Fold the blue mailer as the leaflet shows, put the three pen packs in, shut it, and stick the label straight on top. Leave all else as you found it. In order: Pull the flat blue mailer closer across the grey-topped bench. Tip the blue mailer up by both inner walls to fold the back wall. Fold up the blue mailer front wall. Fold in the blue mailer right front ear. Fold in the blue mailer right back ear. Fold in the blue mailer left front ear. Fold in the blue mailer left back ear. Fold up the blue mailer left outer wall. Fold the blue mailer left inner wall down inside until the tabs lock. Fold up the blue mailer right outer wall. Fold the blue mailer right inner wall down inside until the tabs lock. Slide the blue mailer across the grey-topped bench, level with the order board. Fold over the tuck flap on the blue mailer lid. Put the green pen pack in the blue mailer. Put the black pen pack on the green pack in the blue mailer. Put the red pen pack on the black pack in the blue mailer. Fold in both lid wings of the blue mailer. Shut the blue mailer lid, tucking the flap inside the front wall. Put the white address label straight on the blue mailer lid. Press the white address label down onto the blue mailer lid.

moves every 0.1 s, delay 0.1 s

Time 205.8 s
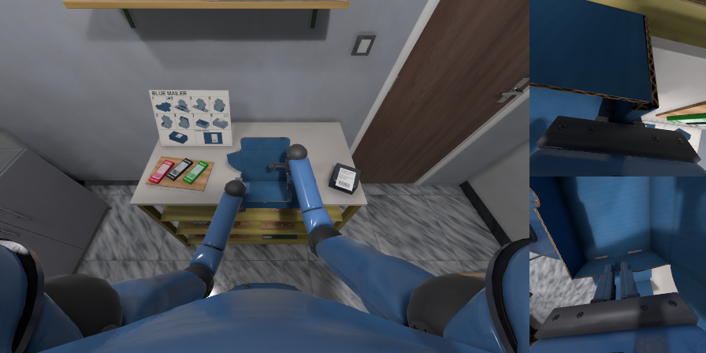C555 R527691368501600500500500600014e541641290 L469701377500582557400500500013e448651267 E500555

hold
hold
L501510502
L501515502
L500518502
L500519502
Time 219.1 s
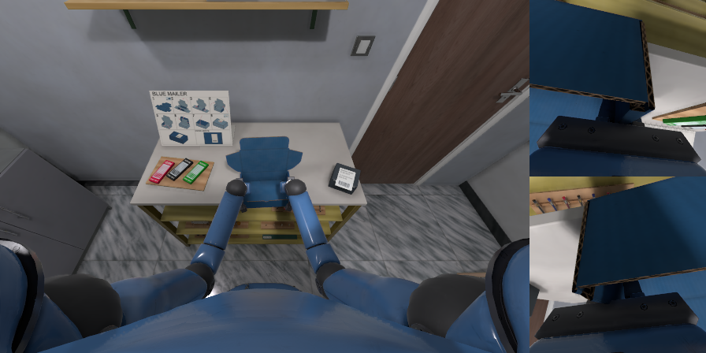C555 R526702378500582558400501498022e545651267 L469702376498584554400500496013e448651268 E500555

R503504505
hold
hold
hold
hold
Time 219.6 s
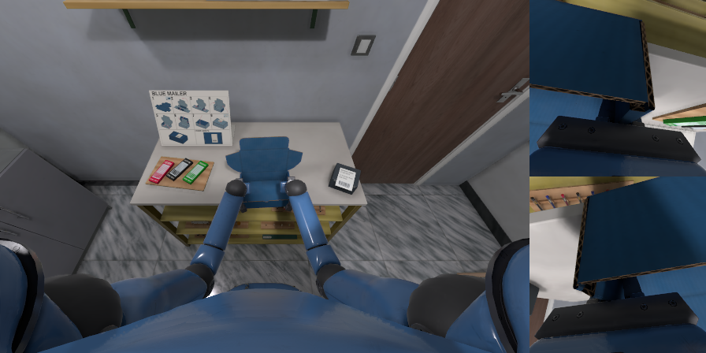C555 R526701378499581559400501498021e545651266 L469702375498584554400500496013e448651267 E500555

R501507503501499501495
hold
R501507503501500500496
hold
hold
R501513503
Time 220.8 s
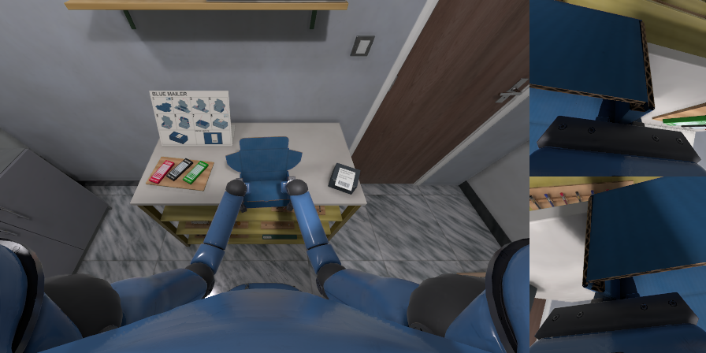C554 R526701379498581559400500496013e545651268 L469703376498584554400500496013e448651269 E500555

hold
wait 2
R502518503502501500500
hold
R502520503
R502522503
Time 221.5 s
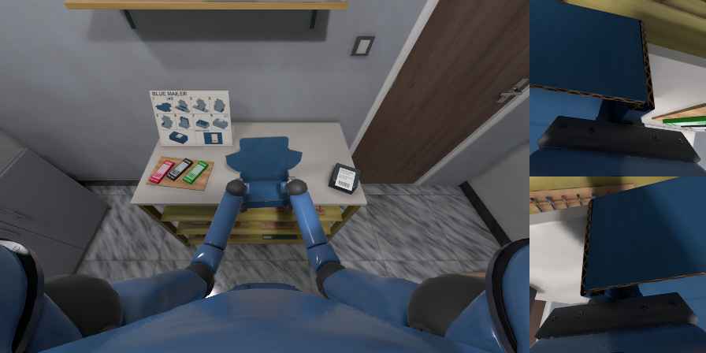C554 R526702379498582558400500496018e545651268 L469703376498584554400500496013e448651268 E500555

hold
R502522503
R500502503500500500500 L500502503499500500500
hold
R500503505 L500502502
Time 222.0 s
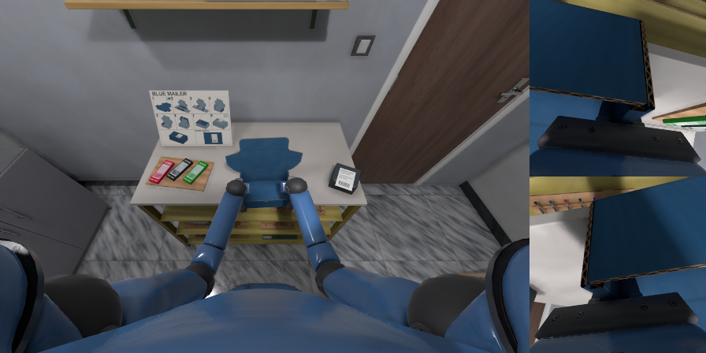C555 R526701378498584555400500496018e544650268 L469702376497584554400499496013e448651267 E500555

hold
hold
R502502501503500501516
R503499501504499501518
R503489493
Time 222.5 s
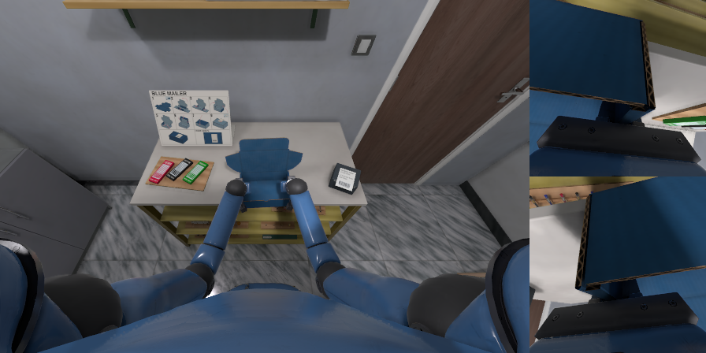C555 R526701379498581558400500496018e545651267 L469702375498584554400500496013e448651267 E500555

R502478485
R502473483501500501500
R502474485500501502500
R504475493498504505500 L500502501500500500500
R506475502497507508500
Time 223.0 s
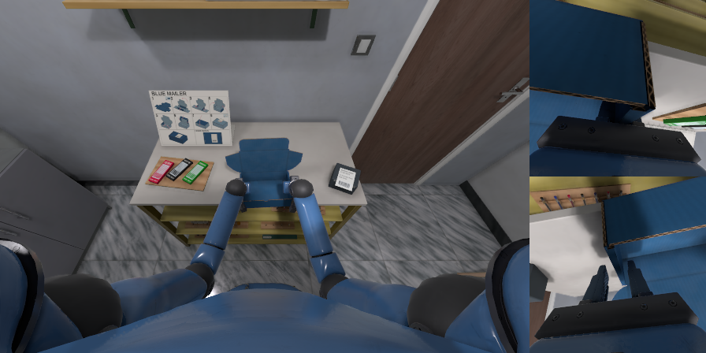C555 R527689371496581559400498497036e546652259 L469703376498584554400500496013e448651267 E500555

R506474506495510511500
R506473507493511513500
R506474506493510514500
R506476505492510514500
R505479505491510514500
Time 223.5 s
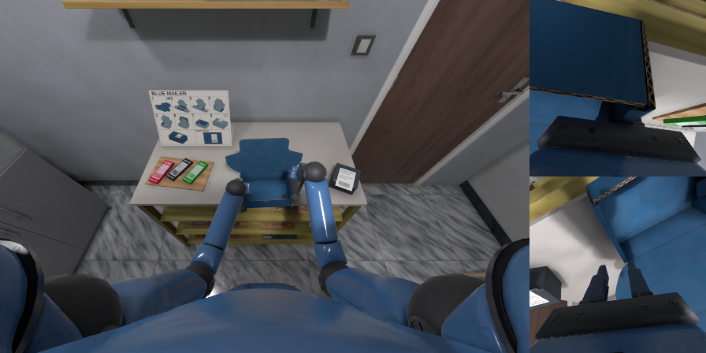C555 R531674374487585552405475517036e547651267 L469703375498584554400500496013e448651267 E500555

R504481506491510513503
R503483506491510513500
R502484505490509513500
R502486505489509512500
R503487506489510512500 L500502500
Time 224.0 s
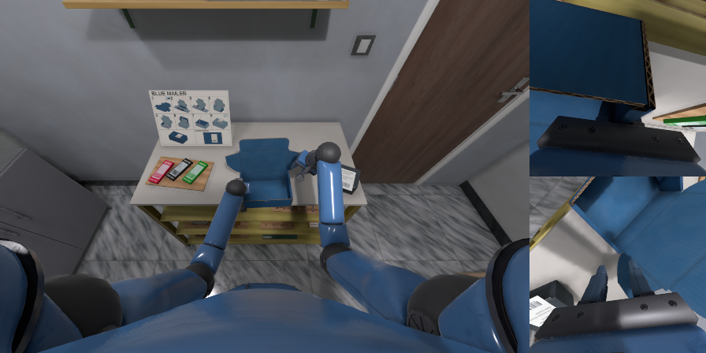C555 R533664376473588540419457540039e549647279 L469703375498584554400500496013e448651267 E500555

R502488506489509512500
R501488507488509512500
R501488507488509511500
R501489507488508511500
R500490507487508511500
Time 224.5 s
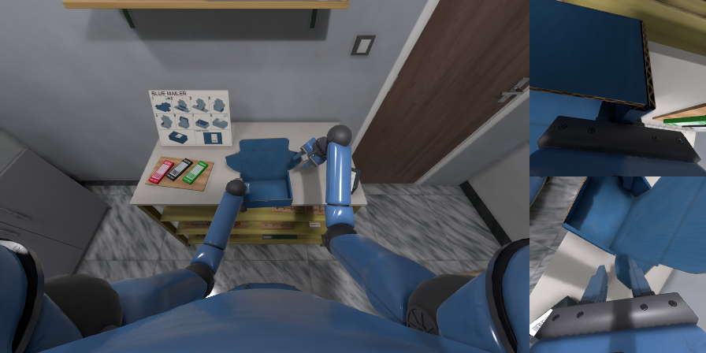C555 R534657380459588526438453563039e552641291 L469703375498584554400500496013e448651267 E500555

R500490507487509511500
R499489507487509511500
R499489508487508511500
R498490508487507510500
R498490508486507510500
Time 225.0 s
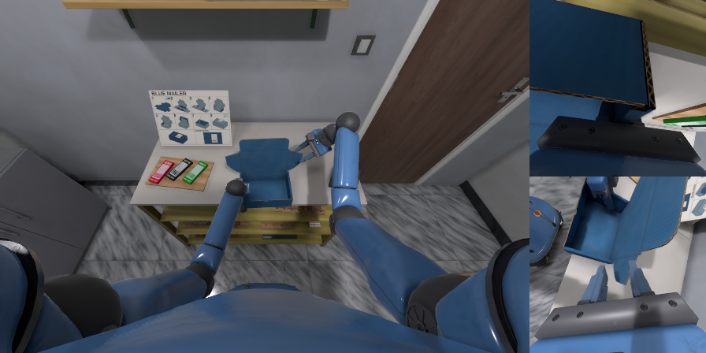C555 R533651384444582512460460582039e556633302 L469703375498584554400500496013e448651267 E500555

R497489508486508511500
R496489508487508511500
R496489507487507510500
R495489508486507510500
R494489509486507511500
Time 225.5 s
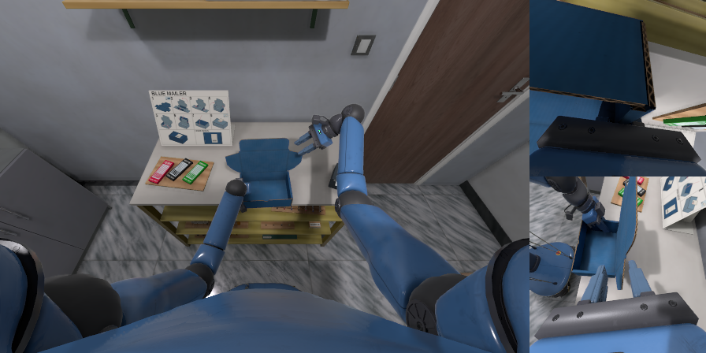C555 R531645388429571501479478595039e560624310 L469703375498584554400500496013e448651267 E500555

R494489508487507511500
R494489508488506510500
R493490507488505509500
R494492506490505507500
R495494505493504505500
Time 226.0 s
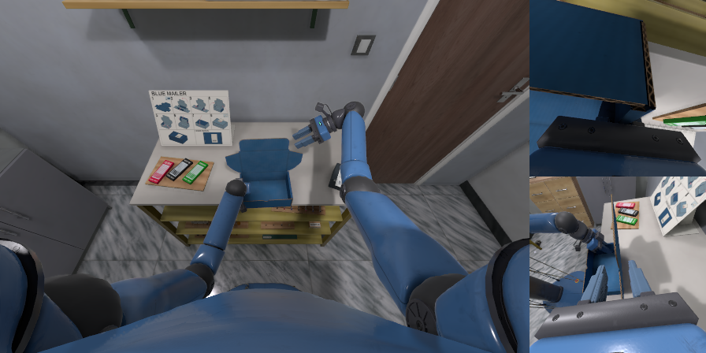C555 R528639392417555494493499600039e563616317 L469703375498584554400500496013e448651267 E500555

R498497503497502503500
hold
R500500501
R500500500500500500500
R498501500
R491505499
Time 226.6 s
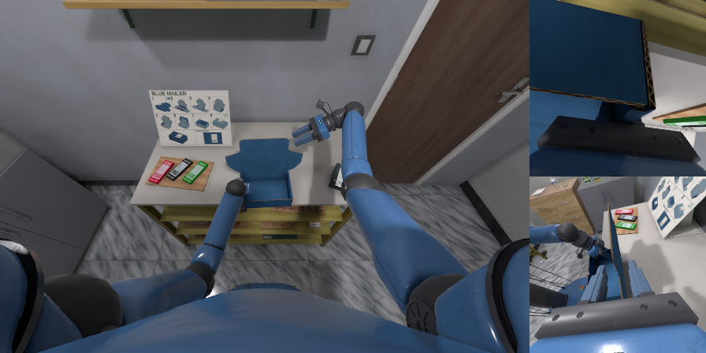C555 R527638393414551494495503600039e563614318 L469703375498584554400500496013e448651267 E500555

R483508498500500501500
R477511496501500501500
R475513496502500501500
R477512496
R482509497501500501500
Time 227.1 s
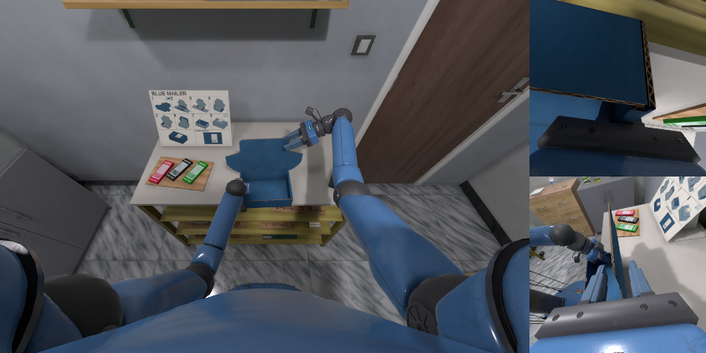C555 R516644391414550495495502600039e558619315 L469703375498584554400500496013e448651267 E500555

R490504499
hold
hold
R501500500500500500461
hold
R500501500
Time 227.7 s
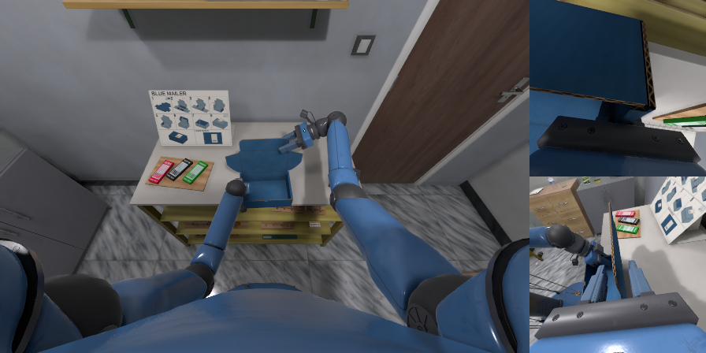C555 R513645391413550495495501600039e556621314 L469703375498584554400500496013e448651267 E500555

hold
hold
hold
hold
hold
hold
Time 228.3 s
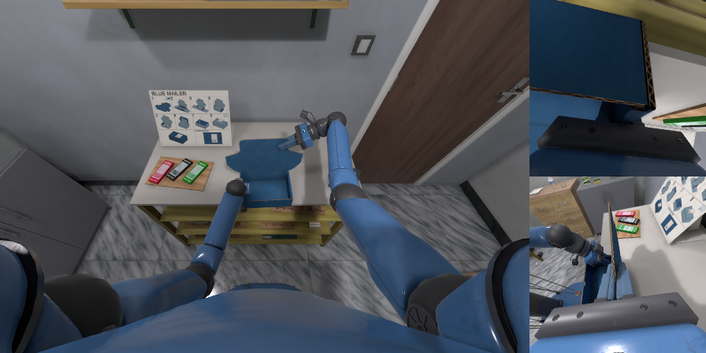C555 R513645391413550496495501600006e556621314 L469703375498584554400500496013e448651267 E500555

R500500500504500500500
R500500499508500501500
R500501498513500501500
R500501497517500501500
R500501497519500501500
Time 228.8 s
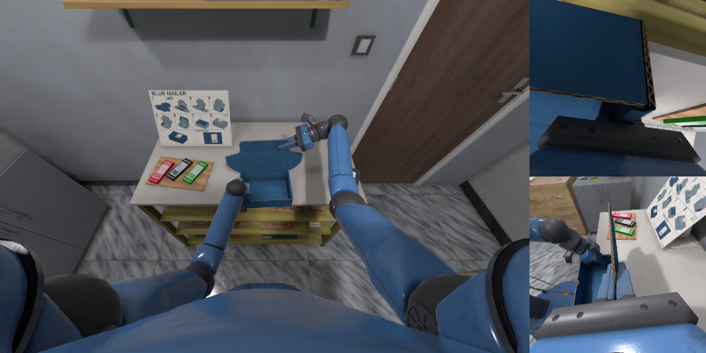C555 R513645390413549503495486599006e556625310 L469703375498584554400500496013e448651267 E500555

R500501497520500501500
R500502498520500501500
R500502498520500501500
R500503498520500501500
R500503498520500501500
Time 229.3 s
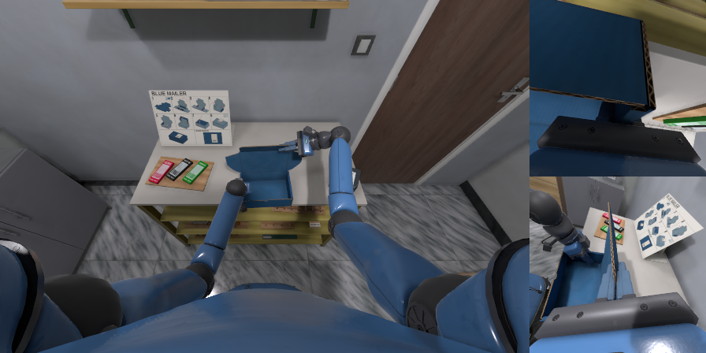C555 R513646388412544520496452588006e556635299 L469703375498584554400500496013e448651267 E500555

R499503498520500501500
R499503498519500501500
R499504499519500501500
R500504499520500501500
R500504499520500501500
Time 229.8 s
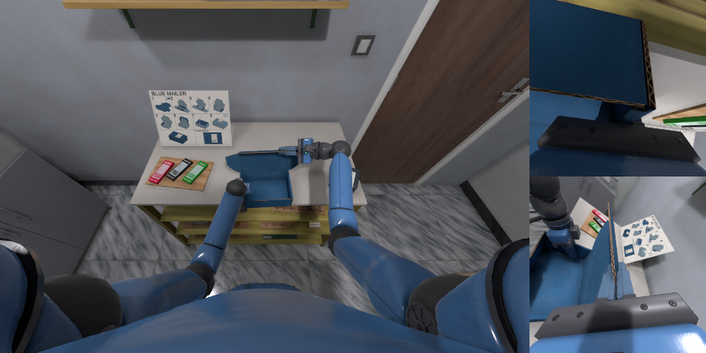C555 R513647386412532534497423564006e555641289 L469703375497584554400500496013e448651267 E500555

R500504499519500501500
R500504499519500501500
R499504499519500501500
R499505500519500501500
R499505500519500501500
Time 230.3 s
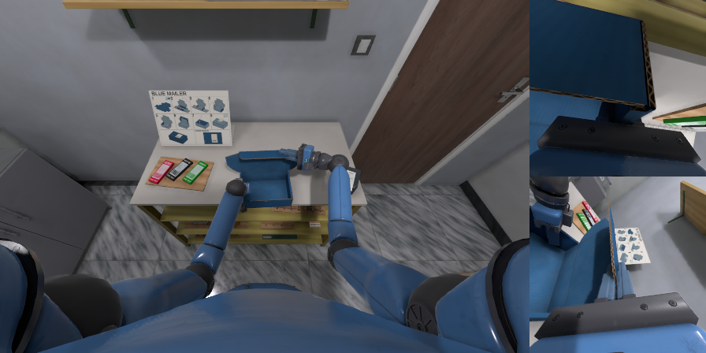C555 R513649385411516543499405532006e554645282 L469702375497584554400500496013e448651267 E500555

R500505500518500501500
R500505500518500501500
R499505501519500501500
R499505501519500501500
R499505502518500501500
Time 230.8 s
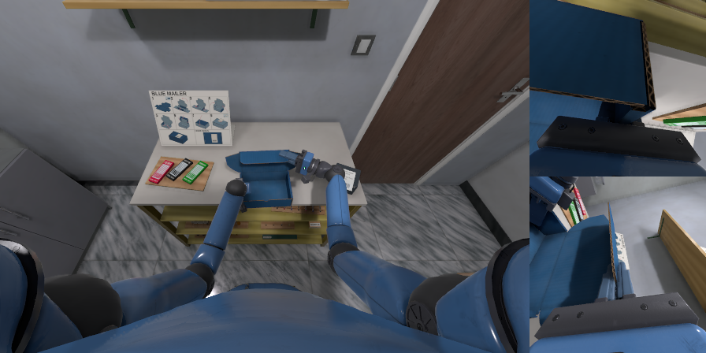C555 R513651385411498546500400496006e554647279 L469703375498584554400500496013e448651267 E500555

R499505502517500501500
R499504501515500501500
R499504501511500500500
R499503501506500500500
hold
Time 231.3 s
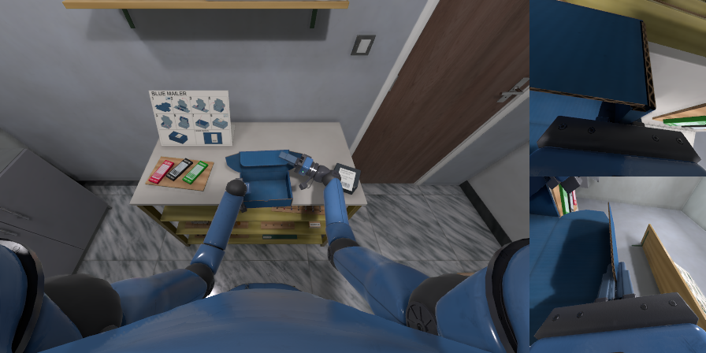C555 R513652385411484543501405468006e555645282 L469703375497584554400500496013e448651267 E500555

R499501501495500500500
R499500501489500499510
R500499500485500499508
R500498500482500499518
R499498501481500499500
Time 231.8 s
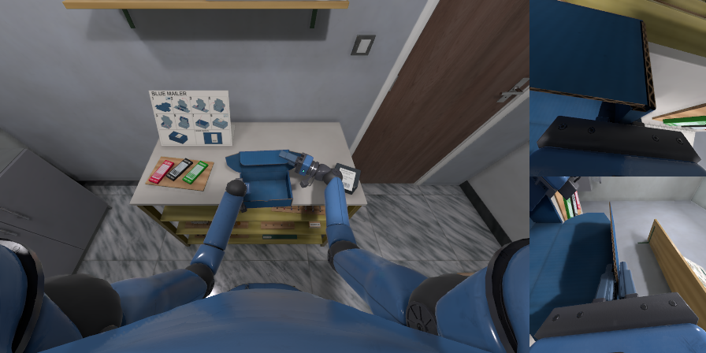C555 R513652385411493545501401485016e554646281 L469703375497584554400500496013e448651267 E500555

R499497501481500499520
R500497501481500499500
R500497501482500499511
R500497502482500499500
R499496501483500499505
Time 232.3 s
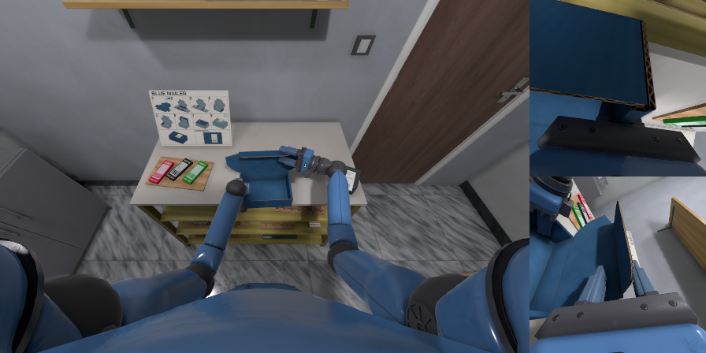C555 R513650385411511545499402521046e554646280 L469702375498584554400500496013e448651267 E500555

R500497501486500499500
R500499500491500500500
R500499501496500500500
hold
hold
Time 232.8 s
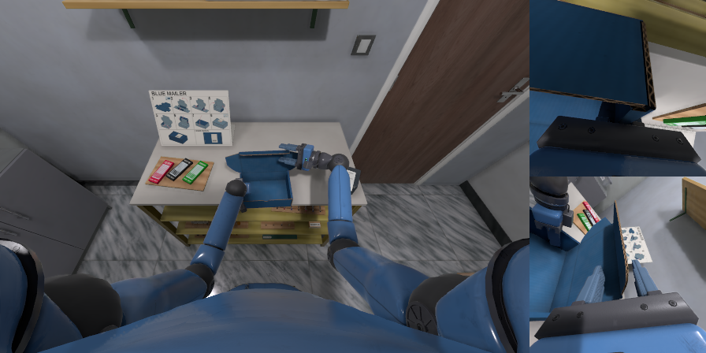C555 R513649386411519542498408538051e555645282 L469703375498584554400500496013e448651267 E500555

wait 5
R501501501
hold
hold
hold
B502500500
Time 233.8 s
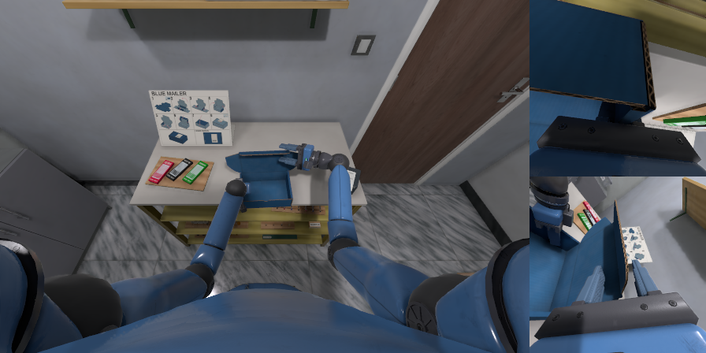C555 R513649386411519542498408538051e555645282 L469703375498584554400500496013e448651267 E500555

B507500500
B514500500
B521500500
B526500500
B530500500
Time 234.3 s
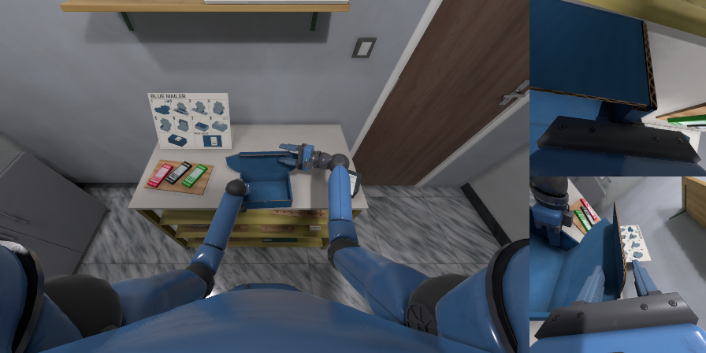C555 R513649386411519542498408538051e555645281 L469703376498584554400500497013e448651266 E500555

B531500500
B529500501
B526500501
B521500500
B515500500
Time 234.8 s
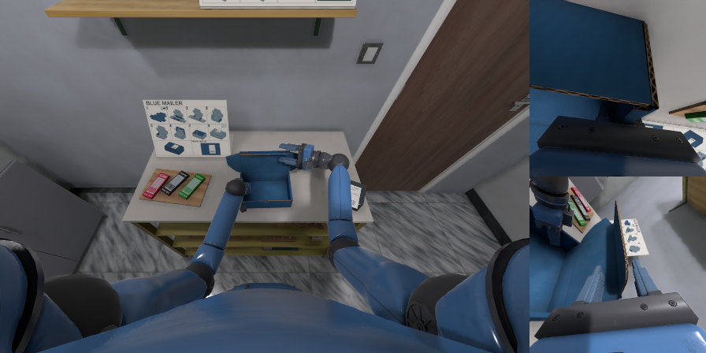C555 R513649386411519542498408538051e555645281 L469703375498584554400500497013e448651265 E500555

B509500500
hold
hold
hold
hold
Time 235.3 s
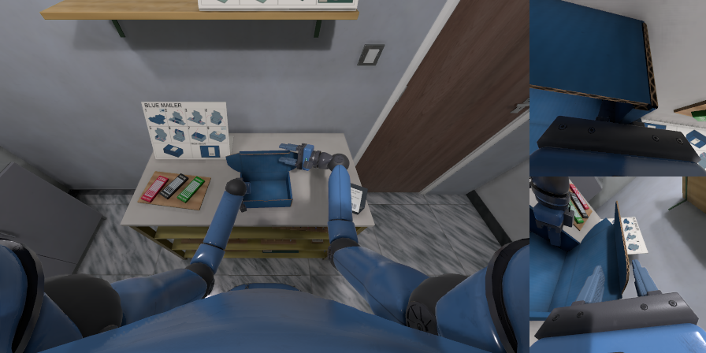C555 R513649386411519542498408538051e555645282 L469703375498585553400500497013e448651267 E500555

hold
hold
L500500501500500500523
hold
hold
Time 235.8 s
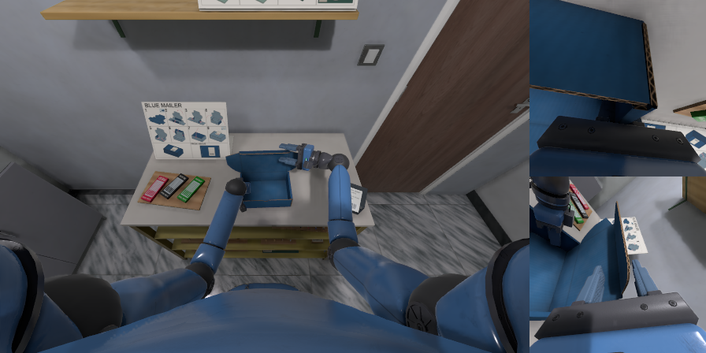C555 R513649386411519542498408538051e555645282 L469702375498585553400500497013e448651267 E500555

hold
hold
hold
R505499498 L500497497
R514497494 L501488492
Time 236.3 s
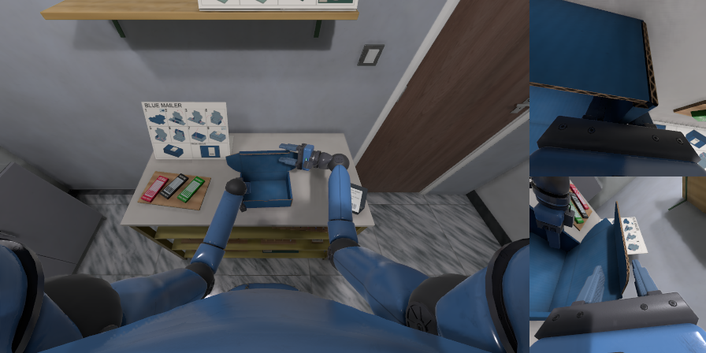C555 R513649386411519542498408538051e555645282 L469702375498585553400500497036e448651267 E500555

R524494489501500500500 L501477486
R532493484502499499500 L501470482
R530494485505496497500 L501468483499501499503
R519496492510494495500 L499470490497504496500
R509500498514492493500 L494473498495507494509
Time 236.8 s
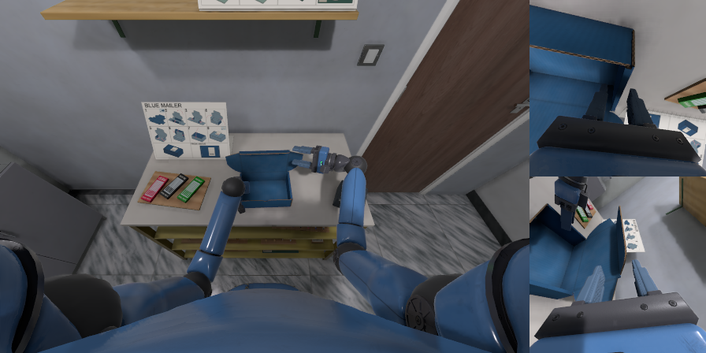C555 R527646379411520540494406532051e558646279 L469688368500585552400501498037e446652262 E500555

R505502500515491492500 L487476501493509495500
R505501501515491492497 L478481501492510497509
R506501500515492493500 L468487501491512499500
R507501499514492493500 L460494502491513500508
R507501499514491493500 L453501503492513501500
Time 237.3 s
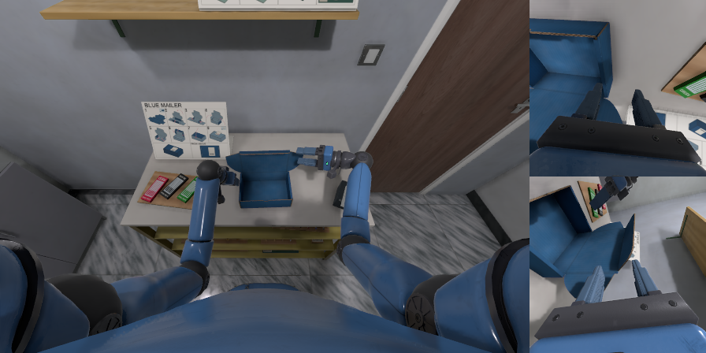C555 R531647379408522532477403502051e561644283 L457678368514591538402509517061e444651268 E500555

R506502500515491493496 L449508504494512502506
R506502501515492493500 L448513506496511502500
R506502501515492492500 L449515506499511501500
R506502501515491493500 L450516506502510501500
R506503501514491493500 L451517507504509502500
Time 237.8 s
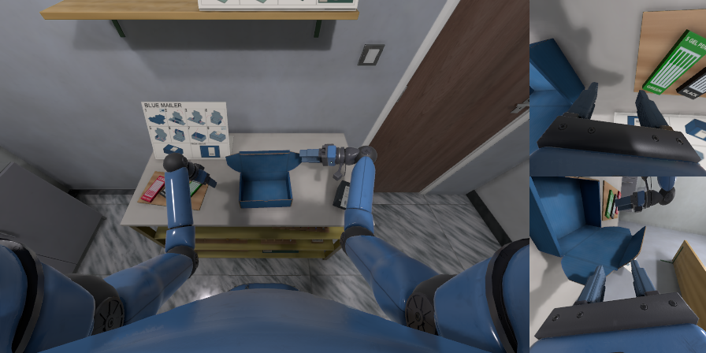C555 R534648379407528523466411470047e564640289 L429684371520594527408509538068e435647278 E500555

R506503502514491493500 L452517507506508502500
R506503502515491493497 L458514507508506502503
R506503503515491493500 L469511505507504502500
R506504503514491493500 L481506503505503502500
R506504503515491493497 L491502502
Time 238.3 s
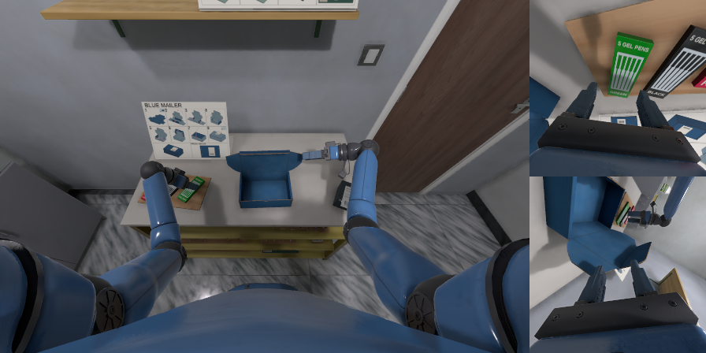C555 R538650380408535516463428441044e567636295 L407692375522591535413501550071e427645281 E500555

R506505503515492493500
R506504504514492493500
R505505504514491493500
R504505505515491493500
R504505505515491492500
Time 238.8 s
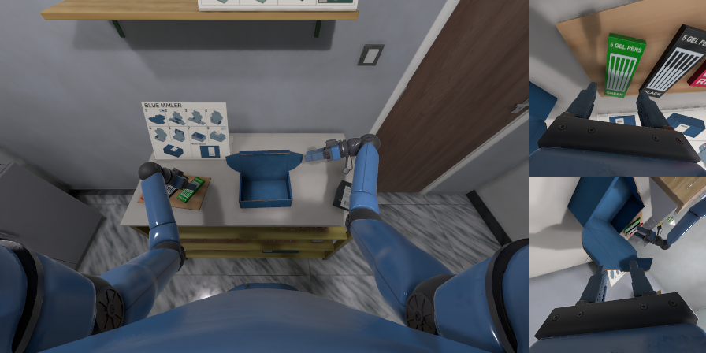C555 R541653382411543511467453418042e568632300 L406692375521591536414500550071e426645281 E500555

R505506506514491492497
R505506506514491493500
R504506506515492493497
R504506506515492493500
R504506506514492493500
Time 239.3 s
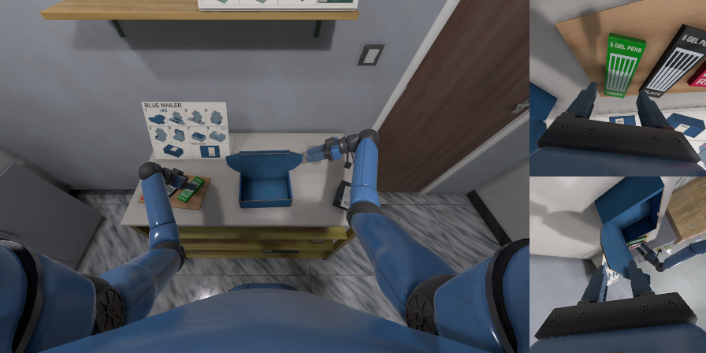C555 R543656386416553510478483404039e569629303 L406692375521591536414500550071e426645281 E500555

R503505505511493494500
R502503504509495495500
R502502503506497497500
hold
hold
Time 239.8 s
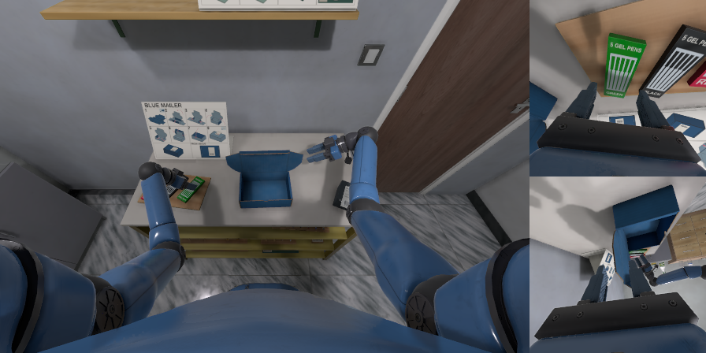C555 R545658388420558511487501401039e568627305 L406692375521591536414500550071e426645281 E500555

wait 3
R500499499 L500499498
R500499498
hold
L500500499
hold
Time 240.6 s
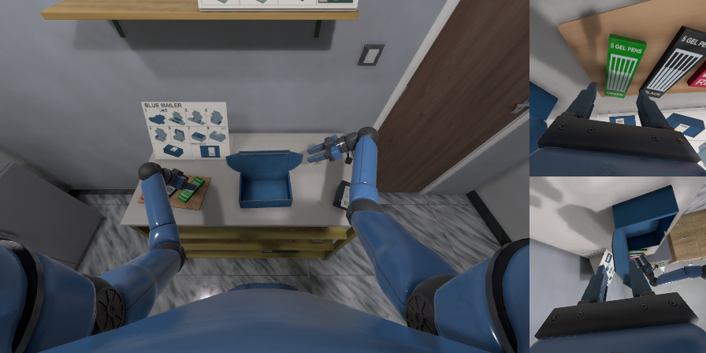C555 R545658388420558511487501401039e568628305 L406692374521591536414500550071e426645280 E500555

hold
L500504500
L500511500
L500516499
L501519499501501500500
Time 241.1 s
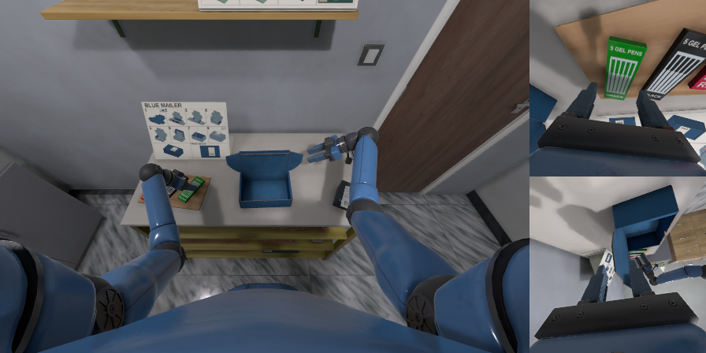C555 R545658388420558511487501401039e568628305 L406694374521591536414500550071e426645280 E500555

L500518500
R500500500 L500515500500500500500
L500509500
L500504499
hold
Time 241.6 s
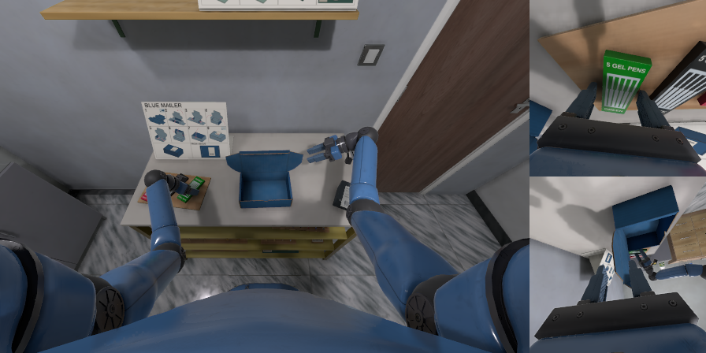C555 R545658388420558511487501401039e568628305 L406703374521591536414500551071e426645280 E500555

L500500499500500500497
L500500500500500500496
hold
hold
L500500500500500500497
hold
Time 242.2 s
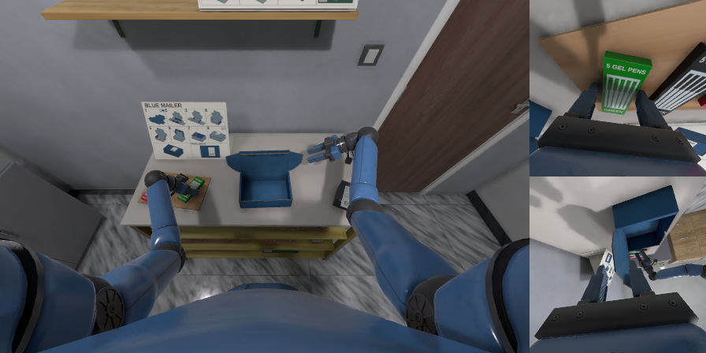C555 R545658388420558511487501401039e568628305 L406703374521591536414500551064e426645280 E500555

L500500500500500500497
hold
L500500500500500500497
hold
L500500500500500500497
